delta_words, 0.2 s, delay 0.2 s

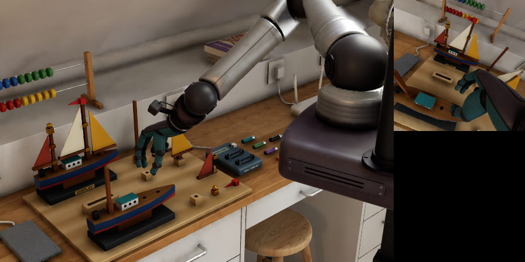R -128 737 1289, -25 94 -24, -62 4 79, 35, tips 15 21 124, 23 71 125, 6 71 125, -10 40 66, -21 39 60. Base. Camera 891, 0 45 90, 100 1 0

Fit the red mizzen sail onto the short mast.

R right 64 down 15 away 75 tipnear 3 ccw 1 tipleft 6 close 7t500504499i500496500m500496500r500500499l500500499 B500500500
